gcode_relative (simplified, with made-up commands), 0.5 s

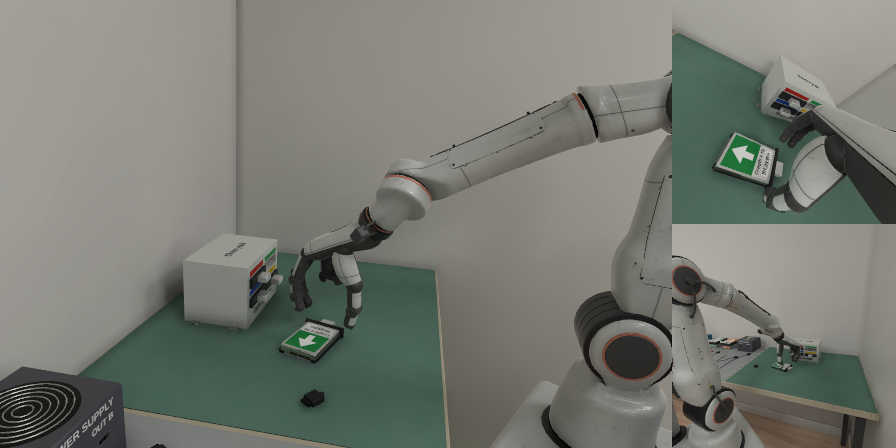R 523 156 851, 2 -2 -100, 100 7 2, 89, tips 21 11 177, 33 122 178, 9 122 178, -14 57 94, -31 55 84. Base. Camera -5 792 1251, 61 -75 -27, -77 -64 6

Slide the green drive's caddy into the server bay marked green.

G91 G1 X1.5 Y-7.3 Z-19.5 A-0.2 B0.5 C0.9 S89.4
